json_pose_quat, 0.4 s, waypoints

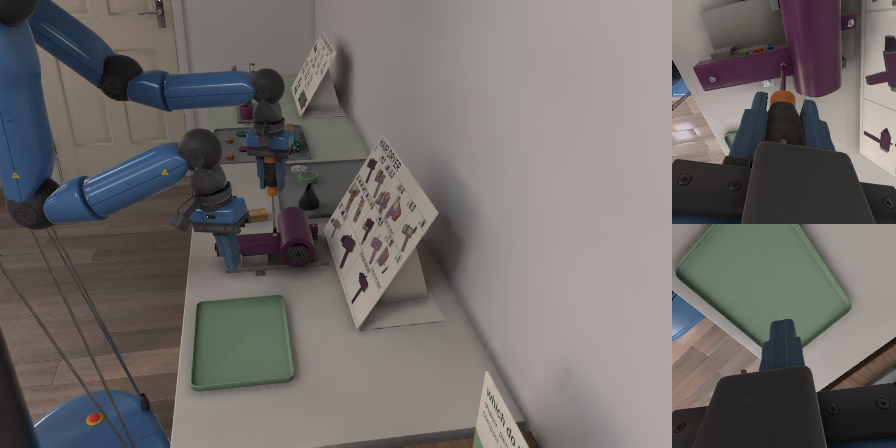R 341 -391 186, 14 -11 -98, 58 -80 17, 0. L 540 -177 210, 1 0 -100, 69 -72 1, 30. Base. Camera -22 -1294 802, 48 73 -49, 84 -55 1
{"right": {"position": [0.341, -0.391, 0.186], "rotation": [0.072, 0.947, 0.310, 0.051], "gripper": 0.000}, "left": {"position": [0.540, -0.177, 0.210], "rotation": [0.001, 0.928, 0.372, 0.006], "gripper": 0.030}, "base": [0.000, 0.000, 0.000]}

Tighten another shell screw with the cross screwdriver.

{"left": {"position": [0.540, -0.177, 0.204], "rotation": [0.000, 0.774, 0.633, 0.005], "gripper": 0.000}, "base": [0.000, 0.000, 0.001]}
